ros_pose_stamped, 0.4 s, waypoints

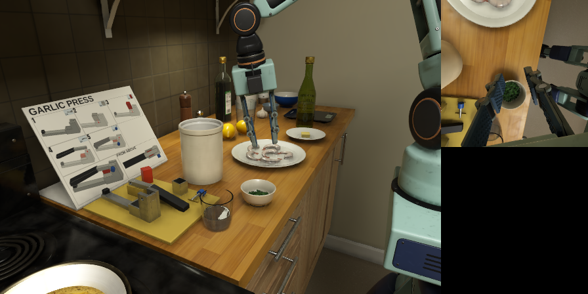R 399 -49 150, -13 -16 -98, -90 -40 18, 38. Base. Camera 132 638 401, 46 -81 -36, -87 -49 -2
pose: {position: {x: 0.3990, y: -0.0495, z: 0.1496}, orientation: {x: 0.837, y: -0.538, z: -0.010, w: 0.102}}
gripper: {position: 0.0381}
base: {forward: 0.0000, left: 0.0000, turn_left: 0.000}

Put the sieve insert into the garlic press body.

pose: {position: {x: 0.4739, y: 0.0012, z: 0.1447}, orientation: {x: 0.929, y: -0.355, z: 0.089, w: 0.059}}
